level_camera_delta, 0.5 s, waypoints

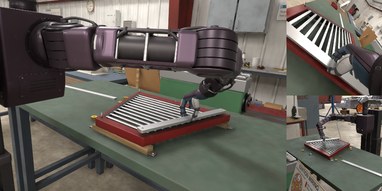R 185 259 683, -3 100 -2, -59 0 80, 25, tips 13 19 105, 20 57 106, 4 56 105, -9 36 47, -18 35 43. Base. Camera 335, 2 27 96, 100 -7 0

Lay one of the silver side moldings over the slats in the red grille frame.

R501510500500500500485t500522494i499490497m500490496r500499500l500500500 B500500500
